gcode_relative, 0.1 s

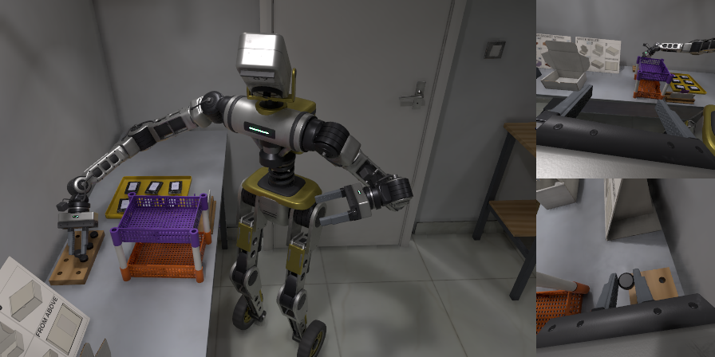R 605 -369 113, 57 43 -70, 61 -79 1, 26. L 274 310 345, 56 -79 -27, -83 -54 -14, 110. Base. Camera 1125 687 1070, -70 -45 -56, -54 84 -1

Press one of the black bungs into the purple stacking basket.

T1 G91 G1 X-8.4 Y5.7 Z21.0 A0.1 B-0.1 C1.2 S0.0
